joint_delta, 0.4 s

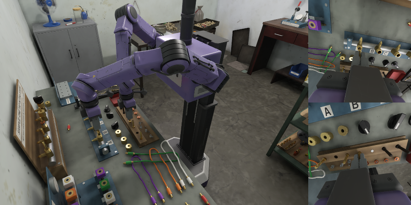R joints 138 -7 44 104 -21 -52 78, 400 35 909, 0 1 -100, 0 -100 -1, 6. L joints 129 9 36 77 -14 -78 58, 574 103 980, 0 0 -100, 1 -100 0, 6. Torso joints 726. Base. Camera 629 733 1548, -38 -70 -61, -88 48 -1

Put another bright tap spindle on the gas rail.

R534548512497535432486494 L483495491505485530492494 B500500500
